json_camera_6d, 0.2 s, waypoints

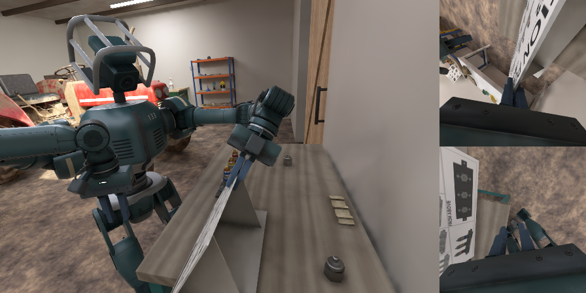R -251 170 528, 9 93 35, -98 15 -13, 25. L 29 82 473, -49 87 -5, 87 48 -8, 3. Base. Camera 495, -9 -93 -35
{"right": {"position": [-0.251, 0.170, 0.528], "rotation": [0.173, 0.335, -0.926, -0.981, 0.146, -0.130], "gripper": 0.025}, "left": {"position": [0.029, 0.082, 0.473], "rotation": [0.046, 0.084, 0.995, 0.872, 0.483, -0.081], "gripper": 0.003}, "base": [0.000, 0.000, 0.000]}

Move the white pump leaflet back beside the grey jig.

{"right": {"position": [-0.251, 0.169, 0.527], "rotation": [0.173, 0.335, -0.926, -0.981, 0.146, -0.130], "gripper": 0.025}, "left": {"position": [0.027, 0.062, 0.466], "rotation": [0.046, 0.087, 0.995, 0.870, 0.486, -0.083], "gripper": 0.000}, "base": [0.000, 0.000, 0.000]}
